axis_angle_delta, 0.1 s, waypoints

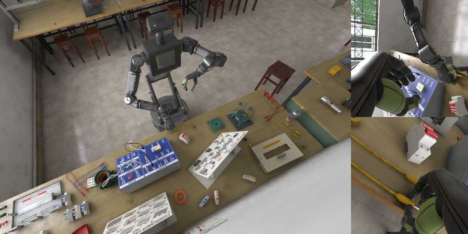R 526 -162 776, 1 1 -100, 100 5 1, 0, tips 17 35 106, 19 57 107, 6 43 66, -10 40 59, -21 39 53. L 469 23 1145, 47 -35 -81, 59 81 -1, 25, tips 15 -26 124, 21 -67 125, 4 -67 125, -12 -67 122, -27 -69 109. Base. Camera 1117 -353 2018, -48 19 -86, 43 90 -4

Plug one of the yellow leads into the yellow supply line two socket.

right position: 0.0 0.0 6.9; rotation: -0.45 0.25 -0.86 0.5; gripper: 0.0; thumb: 0.1 1.1 -0.5; index: 0.2 -1.0 -0.5; middle: 0.0 0.0 -0.2; ring: -0.1 0.1 -0.3; little: 0.0 0.1 -0.1
left position: 0.0 0.0 0.0; gripper: 2.6; thumb: 0.0 0.0 0.0; index: -0.1 -0.1 -0.1; middle: 0.0 0.0 0.0; ring: 0.0 0.0 0.0
base: 0.0 0.0 0.0
